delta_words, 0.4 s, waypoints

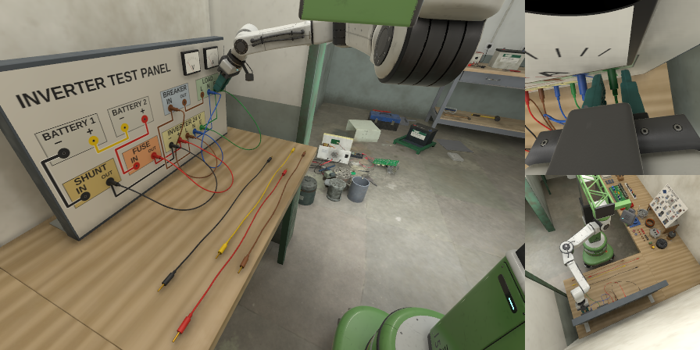R -164 269 1003, -53 82 23, 41 0 91, 24. Base. Camera 518, 3 57 82, 100 -5 0

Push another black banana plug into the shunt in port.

R right 43 up 27 near 24 cw 8 B500500500
